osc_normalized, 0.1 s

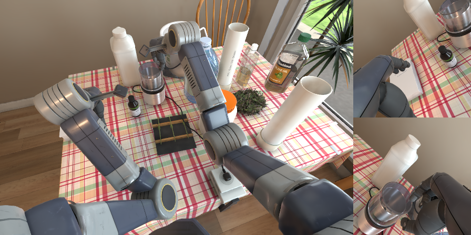R 680 74 261, 21 12 -97, 84 49 24, 20, tips 15 22 124, 15 71 125, 7 43 74, -10 40 66, -22 39 59. L 453 240 232, 9 3 -100, -93 -34 -9, 96, tips 15 19 119, 21 -113 121, 4 -113 122, -12 -114 117, -28 -111 97. Base. Head 0 53. Camera 111 0 663, 60 0 -80, 0 -100 0

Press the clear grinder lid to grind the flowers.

[0.001, 0.003, 0.000, 0.000, 0.000, 0.000, 0.57, 0.000, 0.000, 0.000, 0.000, 0.000, 0.000, 0.000, 0.000, 0.000, 0.000, 0.000, 0.000, 0.000, 0.000, 0.000, 0.000, 0.003, -0.001, 0.000, 0.000, 0.000, -1.00, 0.000, 0.000, 0.000, 0.000, 0.000, 0.000, 0.000, 0.000, 0.000, 0.000, 0.000, 0.000, 0.000, 0.000, 0.000, 0.091, 0.004, 0.028, 0.000, 0.000]
